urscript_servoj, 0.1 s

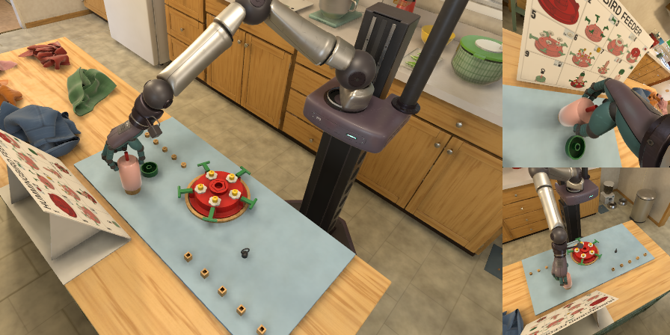R joints 57 66 44 71 -73 28 41, 643 -360 127, 0 0 -100, 87 -50 0, 54, tips 15 8 124, 24 77 126, 6 78 126, -10 40 66, -21 39 59. Torso joints 796. Base. Camera 987 322 843, -58 -41 -71, -64 76 9
servoj([0.9963, 1.1474, 0.7624, 1.2327, -1.2749, 0.4961, 0.7189])
rq_move(111)
set_thumb([0.015, 0.008, 0.124])
set_index([0.024, 0.077, 0.126])
set_middle([0.006, 0.078, 0.126])
set_ring([-0.010, 0.040, 0.066])
set_little([-0.021, 0.039, 0.059])
set_torso([0.796])
set_base([0.000, 0.000, 0.0000])

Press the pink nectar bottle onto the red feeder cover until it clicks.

servoj([0.9975, 1.1454, 0.7636, 1.2344, -1.2736, 0.4974, 0.7178])
rq_move(161)
set_thumb([0.018, 0.047, 0.115])
set_index([0.022, 0.060, 0.122])
set_middle([0.006, 0.061, 0.120])
set_ring([-0.010, 0.040, 0.063])
set_little([-0.021, 0.039, 0.057])
